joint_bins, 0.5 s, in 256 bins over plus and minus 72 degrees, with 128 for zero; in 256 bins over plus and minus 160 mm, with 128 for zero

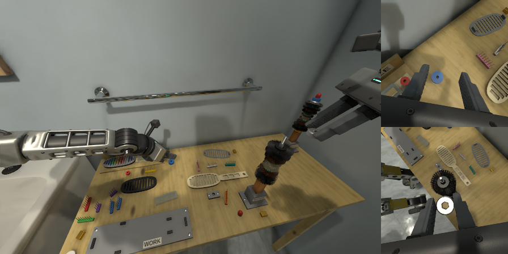R joints 122 63 -101 105 -51 81 -43, 405 -199 1081, 3 50 -86, 100 -6 0, 29. L joints 75 63 -96 116 -130 40 38, 488 190 838, 57 -34 -75, -52 -86 0, 50. Torso joints 357. Base. Camera 126 19 1247, 80 17 -58, 21 -98 0

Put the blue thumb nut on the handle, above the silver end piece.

128 128 128 128 128 128 128 58 128 128 123 125 123 123 132 116 127 128 128 128
